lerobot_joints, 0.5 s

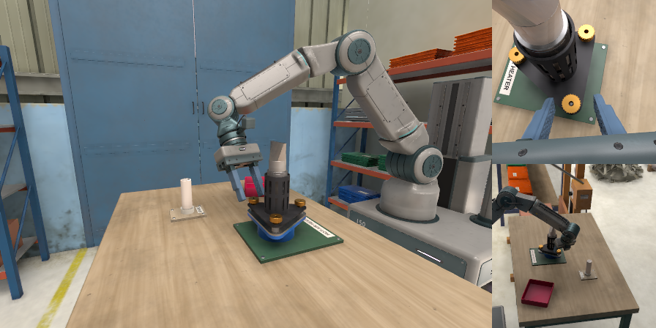R joints 10 35 -10 86 32 80 45, 574 -56 89, -13 50 -86, 97 24 0, 50. Torso joints 404. Camera 797 420 270, -39 -90 -20, -91 40 0
{"j1.pos": 10.2, "j2.pos": 34.8, "j3.pos": -10.3, "j4.pos": 86.0, "j5.pos": 31.7, "j6.pos": 80.3, "j7.pos": 45.0, "grip.pos": 45, "t1.pos": 403.9}

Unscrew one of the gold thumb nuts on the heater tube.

{"j1.pos": 10.3, "j2.pos": 34.8, "j3.pos": -10.2, "j4.pos": 87.4, "j5.pos": 31.8, "j6.pos": 79.1, "j7.pos": 44.2, "grip.pos": 45, "t1.pos": 403.9}
